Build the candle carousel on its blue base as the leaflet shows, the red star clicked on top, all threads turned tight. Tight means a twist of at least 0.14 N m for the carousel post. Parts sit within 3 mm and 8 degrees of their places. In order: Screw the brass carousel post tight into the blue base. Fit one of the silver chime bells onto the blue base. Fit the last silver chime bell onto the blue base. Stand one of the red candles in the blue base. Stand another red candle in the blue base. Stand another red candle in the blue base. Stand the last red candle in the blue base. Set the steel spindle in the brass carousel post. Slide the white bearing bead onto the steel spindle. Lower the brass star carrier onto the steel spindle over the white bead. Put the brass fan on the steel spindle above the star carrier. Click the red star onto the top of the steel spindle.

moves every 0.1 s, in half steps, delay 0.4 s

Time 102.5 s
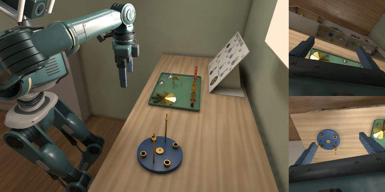C531 R483579409500600499510501599110e433535355 L466600502500600500511500599110e439556572

hold
R500496500 L500496500
R500484500e500484500 L500484500e500484500
R500470500e500468500 L500470500e500468500
R500458500e500460500 L500458500e500460500
R500450500e499458502 L500450500e501458498
R500454500e499458502 L500454500e501458498
R499460502e500460500 L500460500e500460500
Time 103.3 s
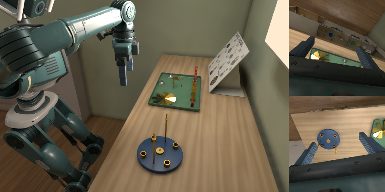C531 R483577409500600499510501599110e433533355 L466597502500600500511500599110e439555572

R500462500e500462500 L500462500e500460500
R500462500e500462500 L500462500e500462500
R500464500e500462500 L500462500e500462500
R500464500e500462500 L500464500e500462500
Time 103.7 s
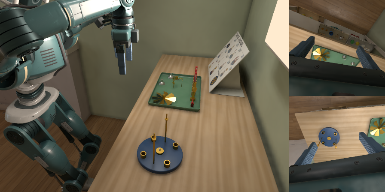C531 R483566409500600499510501599110e433524355 L466587502500600500511500599110e439546572

R500462500e500462500 L500464500e500462500
R500462500e500462500 L500464500e500462500
R500470500e501466498 L500470500e500466500
R500484500e502474497 L500482500e499474502
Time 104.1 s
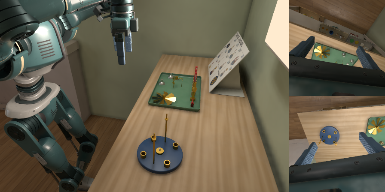C531 R483557409500600499510501599110e433513355 L466577502500600500511500599110e439535572

hold
hold
hold
hold
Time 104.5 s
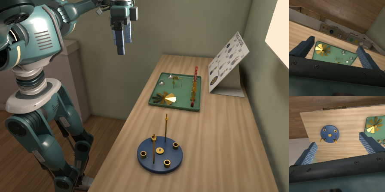C531 R483551409500600499510501599110e433507355 L466571502500600500511500599110e439529572

hold
B501500496
B504501486
B508501471
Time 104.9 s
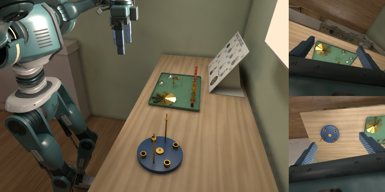C531 R483551409500600499510501599110e433506355 L466571502500600500511500599110e439527572

B511501457
B515502445
B517502436
B518502431
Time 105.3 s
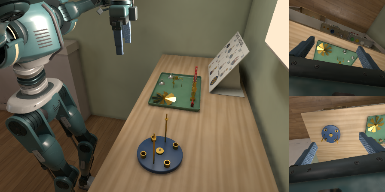C531 R482550406500600499513501599110e432506354 L468571500500600500514500599110e441527571

B518502430
B518502432
B517502437
B515502445
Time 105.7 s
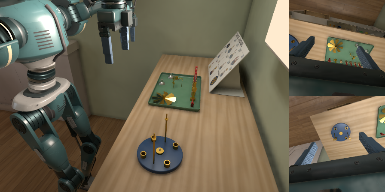C531 R479551387500600499530501595110e421506345 L481571482500600500531500595110e465527558

B512502457
B508501470
B504500484
hold
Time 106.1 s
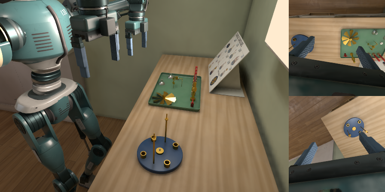C531 R470551365499600500551501586110e401506336 L493571457499600500552500586110e497527531

hold
hold
hold
hold
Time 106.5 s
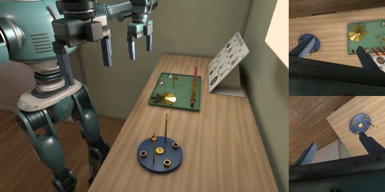C531 R466551359499600500556501583110e397506335 L495571450500600500557500582110e504527524

R474500496 L515490506500498500460
R441500492 L535484513500492500460
R415498487 L556504521500478500460
R403500486 L576530528500464500460
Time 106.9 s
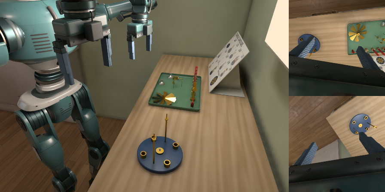C531 R466551360499600499556501583110e397506335 L495571450500600500556500583110e503527524

R403500486 L588546532500458500460
R412500488e419516485 L590550533501460498460
R433500490e439512492 L590550533501464498460
R456500493e461510496 L588548532498464499466
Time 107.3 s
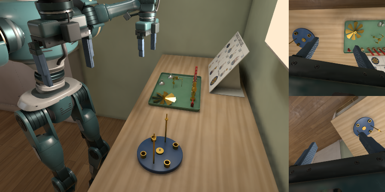C531 R452551357500600499556501583110e387507331 L504571453499600500546500589086e502528527

R478500496 L590552533500462500500
R493500500 L590550533501464498500
L591550532501464498500
L588548529500464497500e509510484
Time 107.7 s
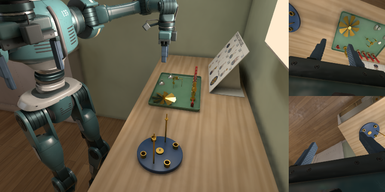C531 R435551355500600499556501583110e369511327 L524582461499600500518500598050e501533532

L588548532500464497500e511504478
L586548531500464497500e517512470
L576548525500466500500e515518466
L562548520500472500500e515516466
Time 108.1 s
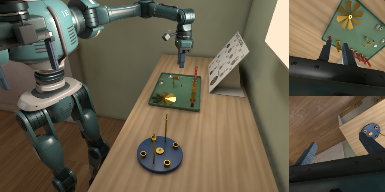C531 R433551355499600499556501583110e366512327 L546595469499600500486500599029e502537530

L539542511500484497500
L518534503
L506520499
hold
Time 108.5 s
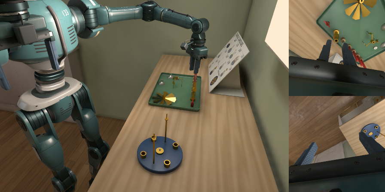C531 R434551355499600499556501583110e366512327 L563606475499600500462500592029e505541523

hold
hold
L496520502
L492542504
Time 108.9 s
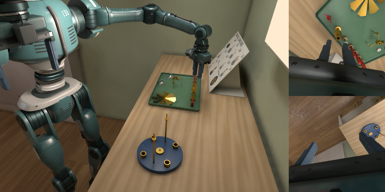C531 R433551355499600499556501583110e366512327 L565611476500600500459500591029e506542521

L495552504
L499550502
L500544500
L500532500
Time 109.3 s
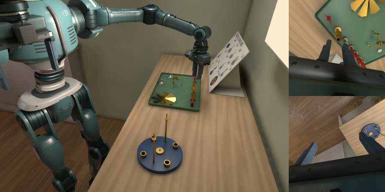C531 R433551355499600499556501583110e366512327 L564614476500600500459500591029e506543521

L500518500
hold
hold
L500500500500500500471
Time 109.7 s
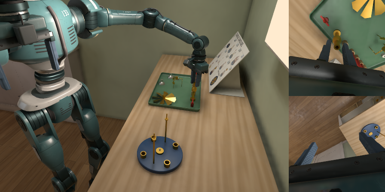C531 R434551355499600499556501583110e366512327 L564624476500600500459500591029e506547520

hold
hold
hold
hold
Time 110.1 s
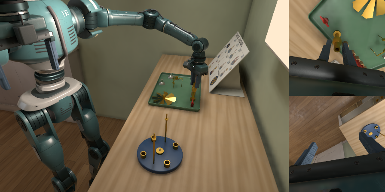C531 R433551355499600499556501583110e366512327 L564625476500600500459500591029e506548520

hold
L500472500
L498444496
L496422482e502466504
L490420466500498500500e504466495
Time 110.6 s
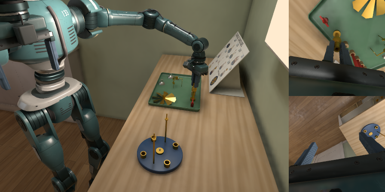C531 R433551355499600499556501583110e366512327 L564625477500600500459500591015e506548520

L484444437500494500500e511476475
L478476412500492500500
L476494401500492500500
L474498400500490500500
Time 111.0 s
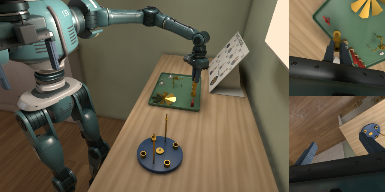C531 R434551355499600499556501583110e366512327 L563615475500600500460500591015e506544521

L474498400500490500500
L474496400500492500500
L475496402500492500500e507496426
L474496400498492499500e502494422
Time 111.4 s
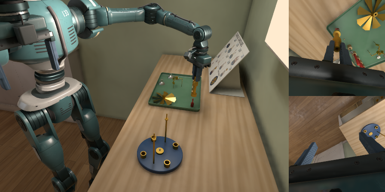C531 R434551355499600499556501583110e366512327 L559608458500600500455500589015e509541512

L476496401498492499500e499498417
L475496402500492500500
L473496401500492500500
L472496403498490499500
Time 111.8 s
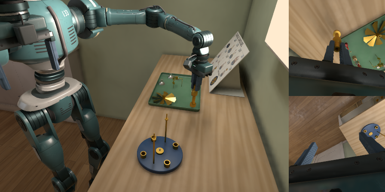C531 R434551355499600499556501583110e366512327 L553607433500600500448500585015e511541492

L468496402498490499500
L460496409500490500500
L443496419500490500500
L429498431500492500500e478492459
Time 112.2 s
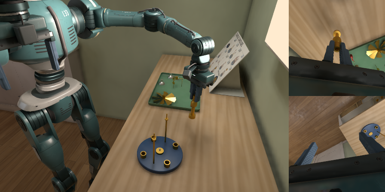C531 R434551355499600499556501583110e366512327 L548607413500600500443500582015e509542477

L416496446498492499500
L407496457498492499500
L415502467500492500500
L426510473500492500500
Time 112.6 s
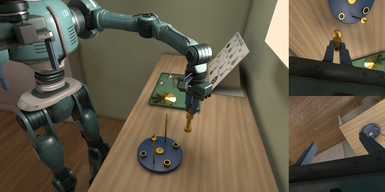C531 R434551355499600499556501583110e366512327 L538607393500600500437500577015e503544459

L452522485
L479528495
L494520498
L498506499
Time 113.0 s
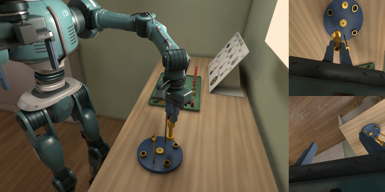C531 R434551355499600499556501583110e366512327 L520607383501600500432501573015e501542456

hold
hold
L499502504500500503500
L499508509
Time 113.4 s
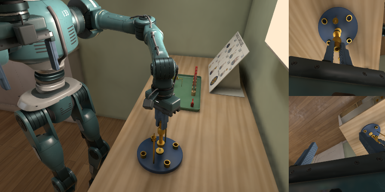C531 R434551355499600499556501583110e366512327 L513612381500600500431500572015e500545454

L499516509e504504505
L499524504e500506500
L500522500e498508493
L498516499
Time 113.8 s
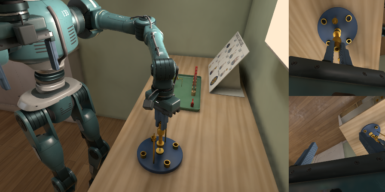C531 R434551355499600499556501583110e366512327 L513613381499600500431500572015e500545454

L500510500
L500508500
L500506500
L500504500
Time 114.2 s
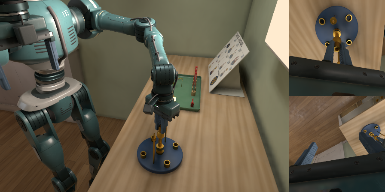C531 R434551355499600499556501583110e366512327 L512617382499600500431499572015e500547455

hold
hold
L500502500500546500500
L500502500500590500500
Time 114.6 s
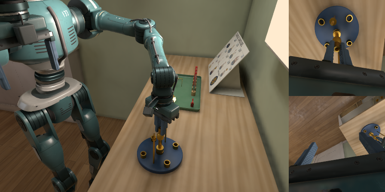C531 R433551355499600499556501583110e366512327 L512619382499600500431500572015e500548455

L500502500500606500500e500500497
L500500500502606501500
L500500500502608501500
L500502500500608500500
L500502500500606500500e500500500
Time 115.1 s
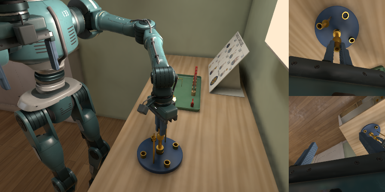C531 R433551355499600499556501583110e366512327 L512619382499600500467500595015e500548455

L500502500502606501500
L500502500502608501500
L500500500500608500500e501498496
L500500500500608500500
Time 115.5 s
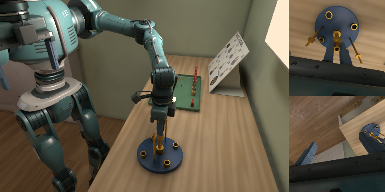C531 R433551355499600499556501583110e366512327 L512619382499600500538500592015e500549455

L500502500500608500500
L500502500500606500500e500498497
L500502500500606500500
L500502500500608500500
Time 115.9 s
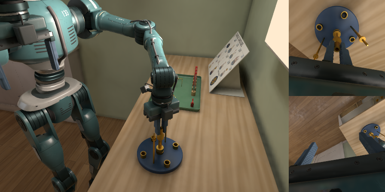C531 R433551355499600499556501583110e366512327 L512619382499600500593500536015e500549455

L500500500500608500500
L500502500500606500500e500498503
L500502500500608500500
L500502500500608500500
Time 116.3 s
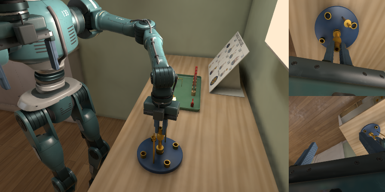C531 R433550355499600499556501583110e366512327 L512619382500600500590500456015e500549455

L500502500500606500500e500500500
L500502500500606500500
L500502500500606500500
L500502500500606500500e500500503
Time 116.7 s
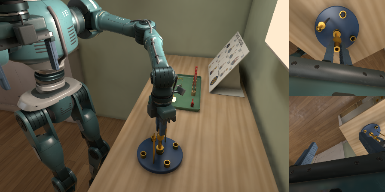C531 R433551355499600499556501583110e366512327 L512619382500600500529500404015e500549455

L500502500500600500510
L500502500500564500509
hold
L500500500500502500500
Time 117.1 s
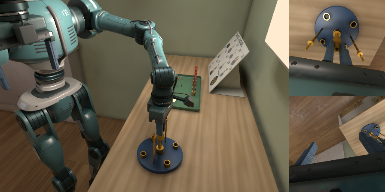C531 R433551355499600499556501583110e366512327 L512619382500600500450499413015e500550455

L500500500500492500500
L500500500500454500500
L500500500500414500500e500494500
L500500500500396500500
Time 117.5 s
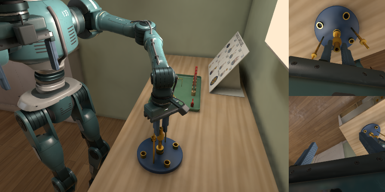C531 R434551355499600499556501583110e366512327 L512620382500600500416499446024e500550455

L500498500500394500500
L500500500500392500500
L500500500501392498500e498496499
L500500500501390498500
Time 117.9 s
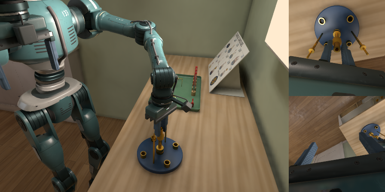C531 R434551355499600499556501583110e366512327 L512620382499600500439499421024e500549455

L500500500500394500500
L500500500500392500500e499496502
L502500501500392500500
L500500500500390500500
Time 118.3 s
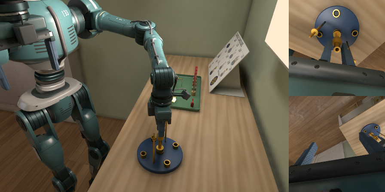C531 R434551355499600499556501583110e366512327 L512620382500600500517500401024e500549455

L500500500500390500500e500498497
L500500500500392500500
L500500500500394500500
L500500500500392500500e500498500
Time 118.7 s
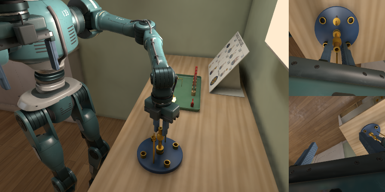C531 R433551355499600499556501583110e366512327 L512620382500600500589500454024e500550455

L500500500501394498500
L498500499500392500500
L498500499500392500500e499498502
L502500501500390500500
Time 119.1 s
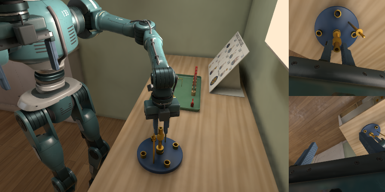C531 R433551355499600499556501583110e366512327 L512620382499600500594501533024e500549454

L500500500498390499500
L500502500500390500500e500498503
L500500500500394500500
L500498500500392500500
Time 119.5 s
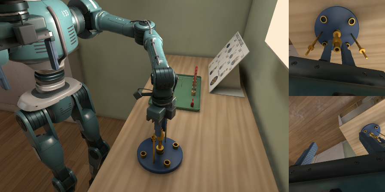C531 R434550355499600499556501583110e366511327 L512620382499600501549500587024e500549454

L500500500500392500500e501498498
L500500500500394500500
L498500499500400500500
L500500500500438500500
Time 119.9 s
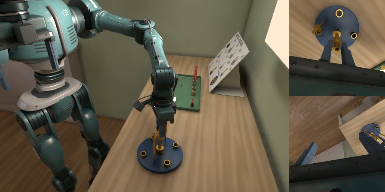C531 R433551355499600499556501583110e366511327 L512620382499600500459500591024e500549455

L500500500500478500500
hold
hold
L500500500500500500476
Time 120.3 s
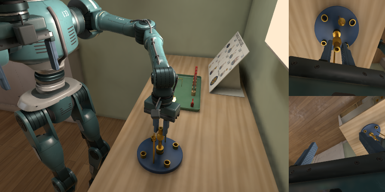C531 R433551355499600499556501583110e366512327 L512620382499600500410499544024e500549455

hold
hold
hold
L500500500500508500500
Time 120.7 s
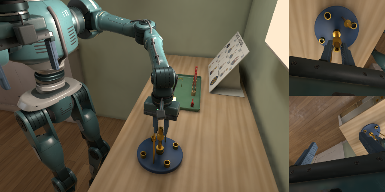C531 R433551355499600499556501583110e366512327 L512620382499600500406499535024e500549455

L500500500500546500500e500494497
L500500500500588500500
L500500500500604500500
L500500500500608500500
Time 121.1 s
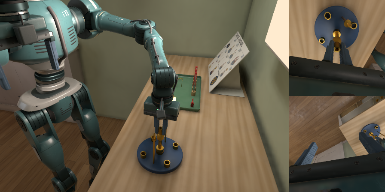C531 R433551355499600499556501583110e366512327 L512620382499600500407499537015e500549455

L500500500500608500500e500498497
L500500500500608500500
L500500500500608500500
L500500500500608500500e500498497
